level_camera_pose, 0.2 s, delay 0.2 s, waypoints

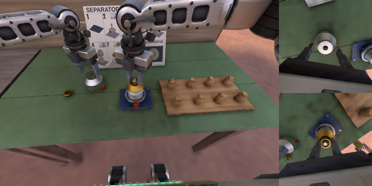R -18 301 302, 0 100 0, 89 0 -46, 32. L -226 333 385, 0 100 0, 93 0 -36, 76. Base. Head -3 52. Camera 424, 0 78 62, 100 0 0
R496575325500600500589500454032 L444583346500600500593500464076 B500500500 E500500

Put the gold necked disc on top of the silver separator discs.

R496579326500600500589500454023 L444587346500600500593500464076
